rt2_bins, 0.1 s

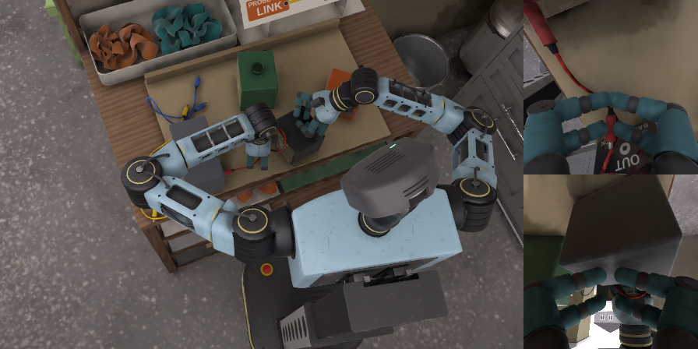R 404 53 999, 0 64 -77, -100 0 -1, 7, tips 19 -12 107, 19 11 107, -19 13 108, -19 -13 109. L 359 168 921, 0 -1 -100, 99 -15 1, 0, tips 19 3 110, 19 -7 110, -19 -11 108, -19 11 108. Base. Camera -155 327 2285, 31 -11 -94, -16 -99 7

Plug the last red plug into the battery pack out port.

0 128 128 128 128 128 128 231 128 127 128 128 128 128 128 128 128 128 128 128 132 131 128 128 127 103 255 128 128 128 128 128 128 128 128 128 128 128 128 128 128 128
